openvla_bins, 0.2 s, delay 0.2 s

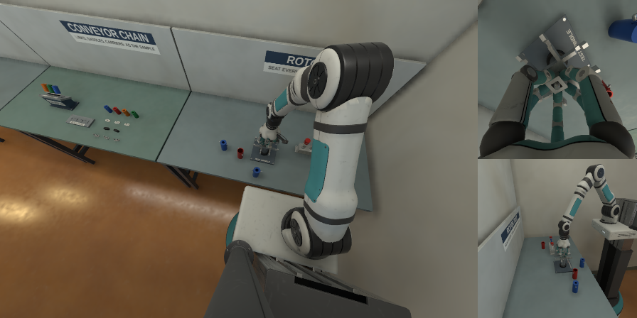R 159 -99 904, 0 43 90, -98 -20 9, 25, tips 0 -21 146, 19 -7 146, 12 17 145, -11 17 146, -19 -7 146. Base. Camera 1723, 0 -43 -91

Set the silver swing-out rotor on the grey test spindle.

128 129 128 128 128 128 19 128 114 137 145 124 139 126 142 134 129 142 134 112 124 138 128 128 128
